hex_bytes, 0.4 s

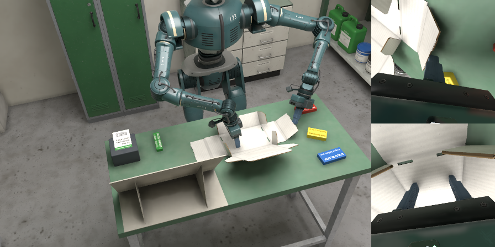R 147 1286 1182, 17 98 5, -27 0 96, 68. L 432 1258 1254, -31 82 -49, 80 50 32, 0. Base. Camera 2122, -4 70 71, 100 6 0

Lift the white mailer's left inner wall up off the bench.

8008008008008008006228287318299C3A69814FF0800800800
